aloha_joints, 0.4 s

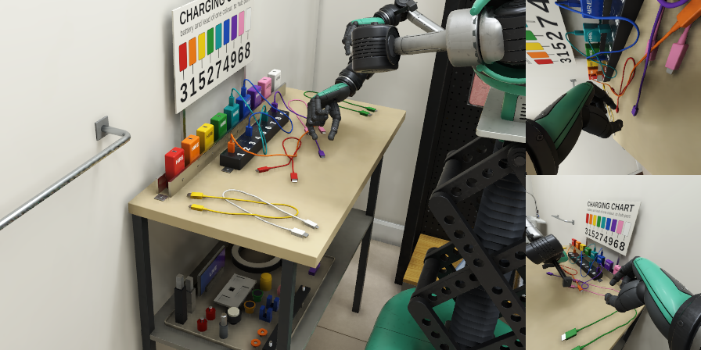R joints 8 28 22 96 89 -82 -36, 460 -298 162, 6 62 -78, 79 45 42, 8, tips 15 30 124, 16 64 125, 6 43 74, -10 40 66, -21 40 59. L joints 76 -7 -112 66 50 -116 85, 428 40 55, -30 69 -66, -92 -40 0, 13, tips 15 -27 125, 15 -67 125, 6 -44 75, -10 -40 66, -22 -39 60. Torso joints 309. Base. Camera 23 1407 744, 33 -80 -50, -92 -40 4
[1.331, -0.119, -1.949, 1.158, 0.872, -2.016, 1.479, 0.13, 0.015, -0.027, 0.125, 0.015, -0.067, 0.125, 0.006, -0.044, 0.075, -0.010, -0.040, 0.066, -0.022, -0.039, 0.060, 0.138, 0.497, 0.377, 1.669, 1.561, -1.432, -0.625, 0.08, 0.015, 0.030, 0.124, 0.016, 0.064, 0.125, 0.006, 0.043, 0.074, -0.010, 0.040, 0.066, -0.021, 0.040, 0.059, 0.309, 0.000, 0.000, 0.000]

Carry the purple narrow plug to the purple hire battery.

[1.290, -0.134, -1.948, 1.109, 0.838, -1.998, 1.469, 0.13, 0.015, -0.027, 0.125, 0.015, -0.067, 0.126, 0.006, -0.044, 0.075, -0.010, -0.040, 0.066, -0.021, -0.039, 0.060, 0.138, 0.497, 0.377, 1.669, 1.561, -1.432, -0.626, 0.08, 0.015, 0.030, 0.124, 0.015, 0.064, 0.125, 0.006, 0.044, 0.074, -0.010, 0.040, 0.065, -0.021, 0.040, 0.059, 0.309, 0.000, 0.000, 0.000]
